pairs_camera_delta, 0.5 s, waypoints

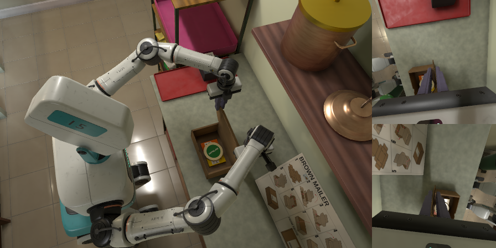R 233 157 1090, -1 45 89, -95 27 -15, 14. L 147 -77 1203, -1 45 89, 95 -26 14, 13. Base. Camera 1215, 2 -45 -89

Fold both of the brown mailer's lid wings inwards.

R: position x=+0 y=+2 z=-1 rotation rx=+0.0 ry=+0.3 rz=-0.2 grip=-14 | L: position x=-1 y=-2 z=+2 rotation rx=-0.1 ry=+0.4 rz=-0.2 grip=-13
